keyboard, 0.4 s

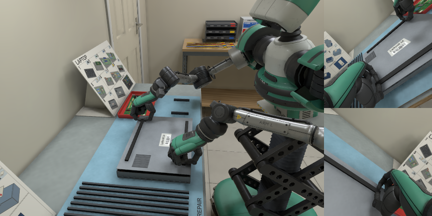R -91 489 812, -4 100 -2, -99 -4 14, 2, tips 17 34 107, 18 56 109, 6 46 63, -10 43 56, -22 42 50. L 55 487 547, -2 100 -2, 99 1 -15, 2, tips 18 -34 107, 19 -56 109, 7 -45 63, -10 -43 56, -22 -42 51. Base. Camera 1330, -1 47 88, 100 2 0

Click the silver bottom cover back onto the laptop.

R> a1 f2 x2 L> a1 f2 x2
